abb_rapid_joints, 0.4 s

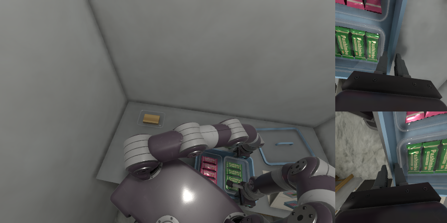R joints 10 16 90 76 -40 10 98, 233 -244 83, -18 -8 -98, 91 38 -19, 22. L joints -41 82 7 50 -1 40 -26, 459 -150 81, 2 1 -100, 92 38 2, 23. Torso joints 825. Base. Camera 1 39 939, 45 33 -83, 58 -81 0
T_ROB_R: MoveAbsJ [9.7,16.1,89.5,76.2,-40.3,9.7,98.1], vmax, fine, tool0;
T_ROB_R: g_MoveTo 22.2;
T_ROB_L: MoveAbsJ [-40.7,81.8,7.4,50.3,-1.5,39.7,-25.7], vmax, fine, tool0;
T_ROB_L: g_MoveTo 22.7;
Set_torso [825.3];
Set_base [0.0,0.0,0.0];

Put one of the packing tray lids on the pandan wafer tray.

T_ROB_R: MoveAbsJ [10.5,18.8,87.5,76.0,-47.0,8.0,103.9], vmax, fine, tool0;
T_ROB_R: g_MoveTo 23.9;
T_ROB_L: MoveAbsJ [-41.0,81.7,12.5,43.6,-0.2,41.7,-26.5], vmax, fine, tool0;
T_ROB_L: g_MoveTo 24.4;
Set_torso [821.5];
